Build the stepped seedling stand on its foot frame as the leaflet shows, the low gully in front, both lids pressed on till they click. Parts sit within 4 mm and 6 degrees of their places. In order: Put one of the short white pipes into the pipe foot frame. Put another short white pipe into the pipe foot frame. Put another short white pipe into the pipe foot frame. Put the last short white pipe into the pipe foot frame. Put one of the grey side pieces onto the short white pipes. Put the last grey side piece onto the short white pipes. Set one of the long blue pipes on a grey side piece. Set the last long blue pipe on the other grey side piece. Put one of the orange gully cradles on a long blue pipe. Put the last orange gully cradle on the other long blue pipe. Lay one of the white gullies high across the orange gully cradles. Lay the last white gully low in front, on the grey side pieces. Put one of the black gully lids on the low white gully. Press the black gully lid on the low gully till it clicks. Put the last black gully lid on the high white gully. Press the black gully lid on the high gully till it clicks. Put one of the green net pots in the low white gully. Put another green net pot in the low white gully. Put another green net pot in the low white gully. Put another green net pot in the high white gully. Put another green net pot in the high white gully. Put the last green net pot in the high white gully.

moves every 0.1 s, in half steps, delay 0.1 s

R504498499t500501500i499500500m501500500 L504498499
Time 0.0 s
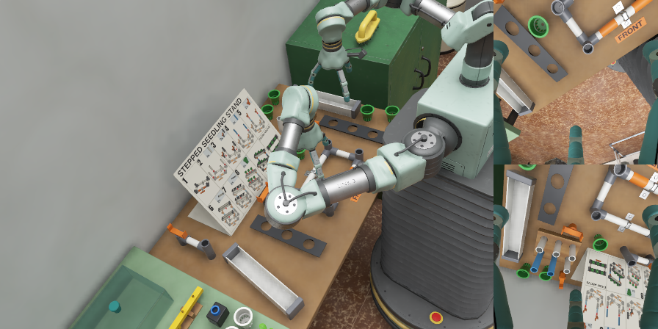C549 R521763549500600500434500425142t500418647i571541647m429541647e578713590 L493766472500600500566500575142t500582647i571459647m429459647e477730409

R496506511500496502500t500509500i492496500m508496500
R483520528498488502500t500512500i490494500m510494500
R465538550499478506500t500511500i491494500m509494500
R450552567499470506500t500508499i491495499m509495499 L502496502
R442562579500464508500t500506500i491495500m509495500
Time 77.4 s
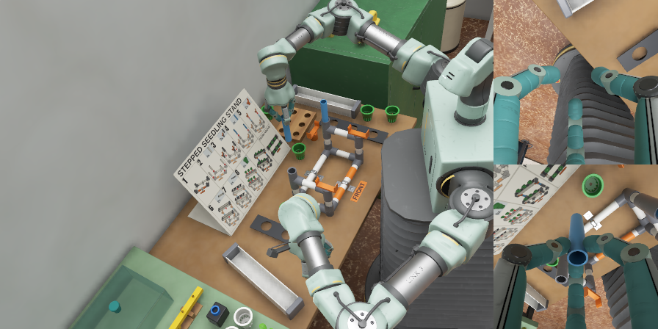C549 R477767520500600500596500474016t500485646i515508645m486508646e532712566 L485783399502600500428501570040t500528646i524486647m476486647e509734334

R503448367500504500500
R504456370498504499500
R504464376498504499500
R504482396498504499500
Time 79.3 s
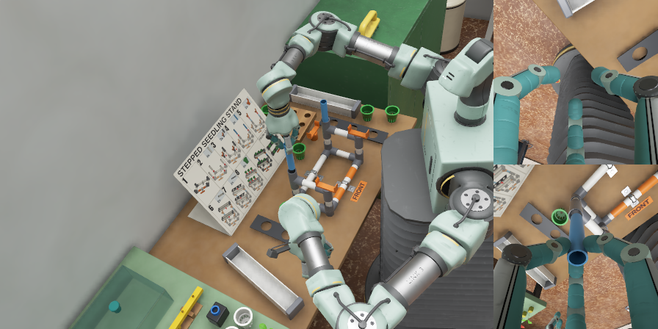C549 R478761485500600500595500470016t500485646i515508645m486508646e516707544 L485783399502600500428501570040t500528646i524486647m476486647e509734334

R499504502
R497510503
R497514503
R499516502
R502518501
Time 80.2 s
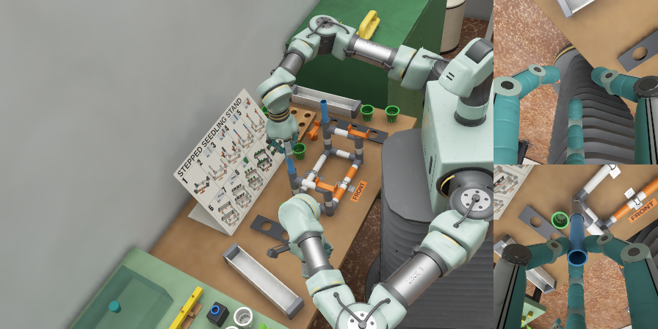C549 R477766485500600500595500470016t500485646i515508645m486508646e516710544 L485783399502600500428501570040t500528646i524486647m476486647e509734334

R504528502
R501516503
hold
hold
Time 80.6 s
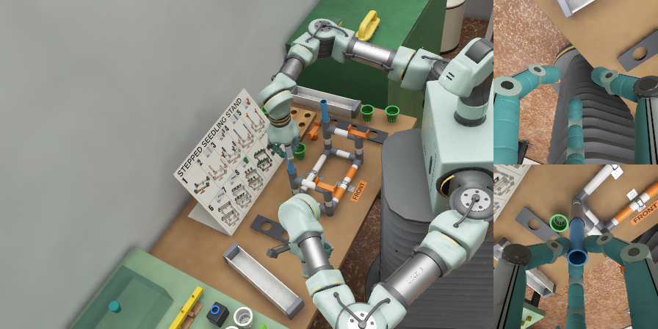C549 R477771485500600500595500470016t500485646i515508645m486508646e515714545 L485783399502600500428501570040t500528646i524486647m476486647e509734334

hold
Rt500509496i488493494m512494494
Rt500503499i496498498m504498498
Rt500499500i501500500m499500500
Rt500498500i502501500m498501500
Rt500497500i502502500m497501500
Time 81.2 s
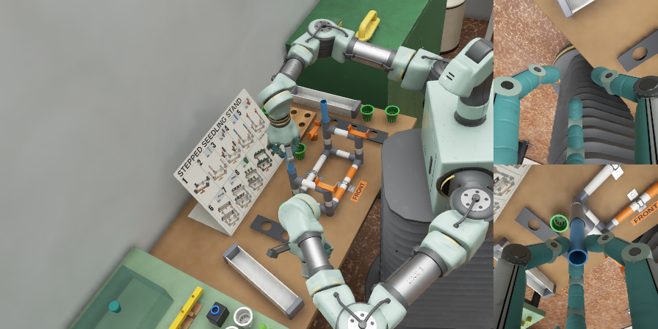C549 R477771485500600500595500470019t500484646i517509646m485509646e515714545 L485783399502600500428501570040t500528646i524486647m476486647e509734334

Rt500496500i503502500m497502500
Rt500487500i511506500m489506500
Rt500485500i511506500m488507500
hold
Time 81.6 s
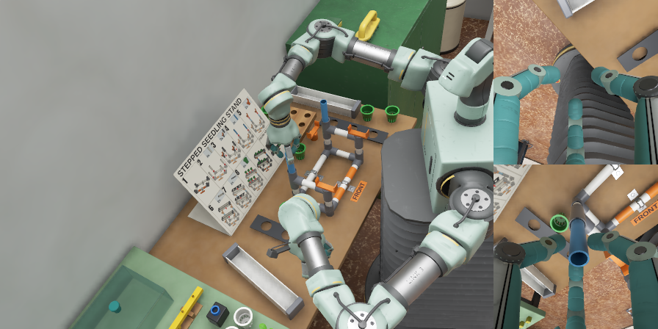C549 R477771486500600500595500470033t500476646i523513646m479512646e515714545 L485783399502600500428501570040t500528646i524486647m476486647e509734334

hold
Ri501501501
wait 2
R504496502
R504492502
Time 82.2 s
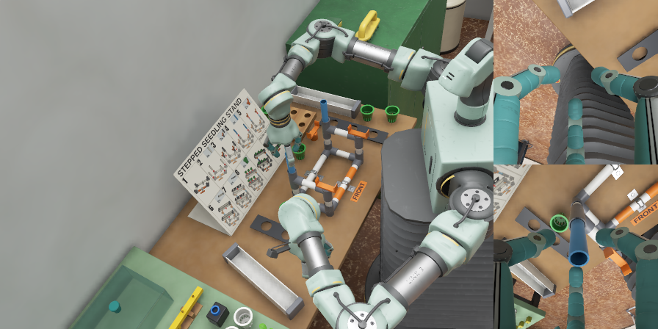C549 R477771485500600500595500470050t500467646i529516647m471517646e515714545 L485783399502600500428501570040t500528646i524486647m476486647e509734334

R503474503
R501454507500498500500
R499438523501490503500
R496434542501482503500
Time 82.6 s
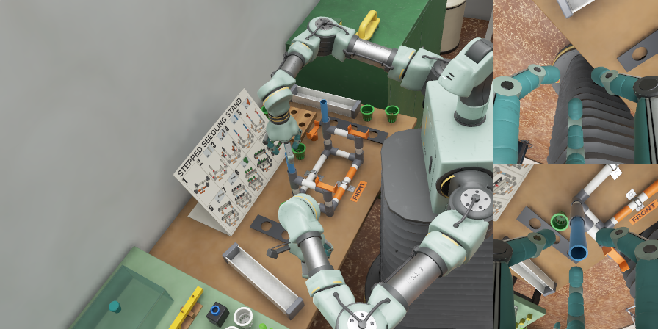C549 R477767486500600500595500470050t500467646i529516647m471517646e515712545 L485783399502600500428501570040t500528646i524486647m476486647e509734334

R493446570502470505500
R488460592503462508500
R484476608505456509500
R483490614507454509500
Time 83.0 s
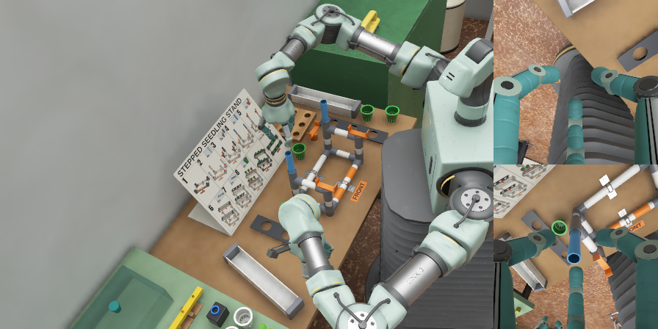C549 R475759497497600501599504486050t500467646i529516647m471517646e521706549 L486783399502600500428501570040t500528646i524486647m476486647e509734334

R482502616507452509500
R482510616509452510500
R482516616509452510500
R483520614510452508500
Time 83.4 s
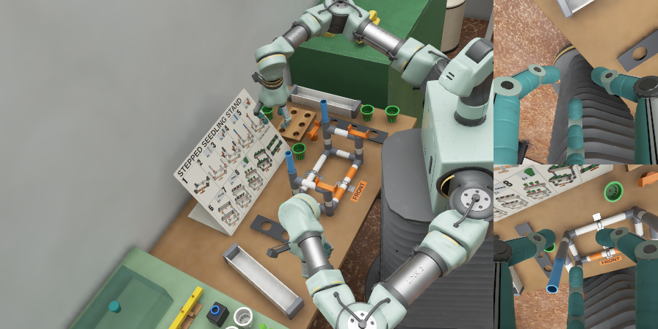C549 R471759516491600503599509513050t500467646i529516647m471517646e529705559 L485783399502600500428501570040t500528646i524486647m476486647e509734334

R483524614510452508500
R483526614511452509500
R483530614511452509500
R483532614512452507500
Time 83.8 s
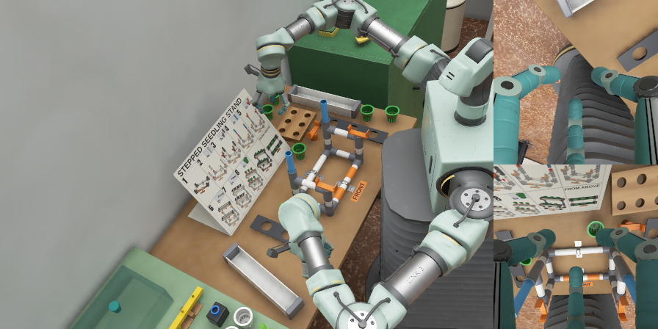C549 R467764535485599505591512540050t500467646i529516647m471517646e536708567 L485783399502600500428501570040t500528646i524486647m476486647e509734334

R483534614512452507500
R481538613514452508500
R481540613514454508500
R481542613517454507500
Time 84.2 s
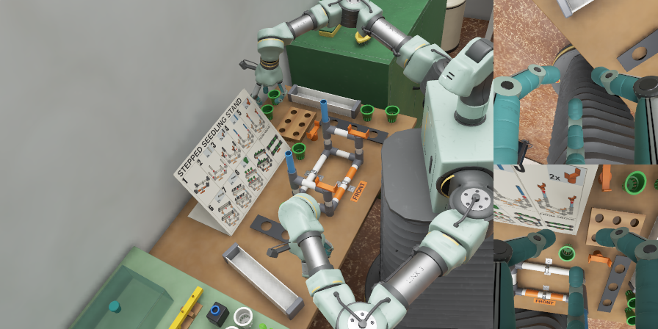C549 R463770554479597507576512564050t500467646i529516647m471517646e542712574 L486783399502600500428501570040t500528646i524486647m476486647e509734334

R483544614517454507500
R484546612517454507500
R484550612517454507500
R483552610517454505500
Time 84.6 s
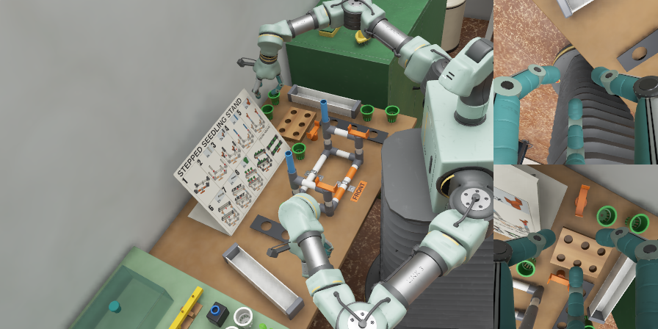C549 R460778572473596509557508582050t500467646i529516647m471517646e545718577 L486783399502600500428501570040t500528646i524486647m476486647e509734334

R486558598517460505500
R484562576516466504500
R474578531
R462592487506488502500
